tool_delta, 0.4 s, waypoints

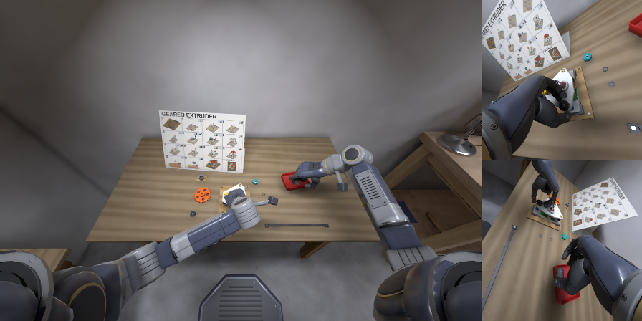R 251 607 371, 0 100 0, -94 0 34, 10, tips 17 29 107, 18 65 108, 6 43 74, -10 40 66, -21 39 60. L -4 664 304, 0 100 0, 29 0 -96, 31, tips 15 -24 125, 24 -70 126, 6 -70 126, -10 -41 66, -22 -39 60. Base. Head 0 50. Camera 734, 0 77 64, 100 0 0

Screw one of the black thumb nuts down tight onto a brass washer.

R500500500t500500500i500500500m500500500r500500500l501500500 L499501501500499496497t500497500i500503500m500503500r500500500l500500500
